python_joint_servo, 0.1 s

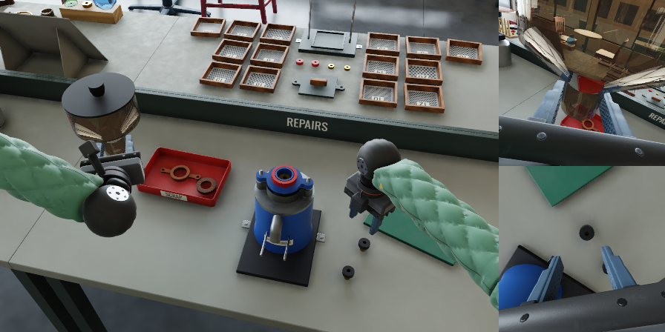R joints 103 53 -106 97 -83 83 -103, 818 -340 115, 0 1 -100, -56 -83 -1, 54. L joints 133 36 -121 137 -138 109 -59, 668 179 371, 86 48 -16, 49 -87 0, 47. Torso joints 504. Base. Camera 103 -318 1016, 65 24 -72, 31 -95 -4
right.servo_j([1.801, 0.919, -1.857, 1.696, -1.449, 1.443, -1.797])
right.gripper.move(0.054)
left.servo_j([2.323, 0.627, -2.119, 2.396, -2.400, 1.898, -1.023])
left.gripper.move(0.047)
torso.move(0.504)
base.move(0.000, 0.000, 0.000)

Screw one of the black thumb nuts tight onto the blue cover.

right.servo_j([1.763, 0.932, -1.860, 1.690, -1.474, 1.415, -1.907])
left.servo_j([2.323, 0.627, -2.119, 2.397, -2.402, 1.898, -1.023])
left.gripper.move(0.037)
